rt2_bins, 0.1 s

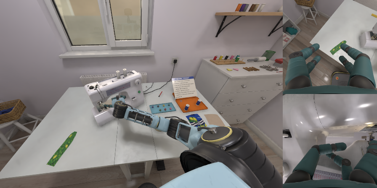R 640 -191 889, 86 -24 -45, 27 96 0, 53, tips 18 25 104, 19 94 113, -19 -4 126, -19 -30 131. L 473 291 1079, 64 5 -77, 9 -100 0, 51, tips 19 34 131, 19 -33 131, -19 -33 131, -19 33 131. Base. Head -34 40. Camera 123 -47 1373, 63 -43 -65, -57 -82 0

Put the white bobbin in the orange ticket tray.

0 128 128 128 128 128 128 136 128 128 128 128 127 128 128 128 128 128 128 128 128 128 128 128 128 128 139 128 128 128 128 128 128 128 128 128 128 128 128 128 128 128 128 128
